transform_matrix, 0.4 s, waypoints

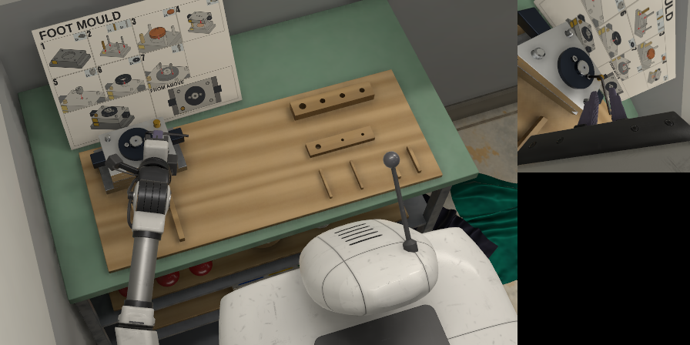R 746 203 144, 84 -21 -50, 44 -25 86, 20. Base. Camera -196 278 1684, 46 -15 -88, -30 -95 1
matrix: 0.307 0.443 0.842 0.746 0.944 -0.253 -0.211 0.203 0.120 0.860 -0.496 0.144; gripper: 0.020
base: 0.000 0.000 0.000

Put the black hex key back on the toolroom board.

matrix: 0.321 0.451 0.833 0.770 0.939 -0.269 -0.216 0.195 0.127 0.851 -0.509 0.130
